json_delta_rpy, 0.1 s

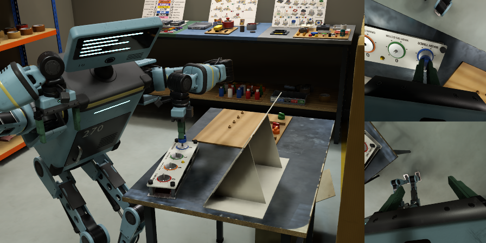R 337 -317 264, 0 -1 -100, 0 -100 1, 109. L 375 172 96, 0 0 -100, -48 88 0, 9. Base. Camera 1451 -956 776, -64 67 -37, 74 68 -4

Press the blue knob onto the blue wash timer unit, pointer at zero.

{"left": {"position": {"x": -0.2, "y": -0.4, "z": -1.8}, "grip": 0.00}}
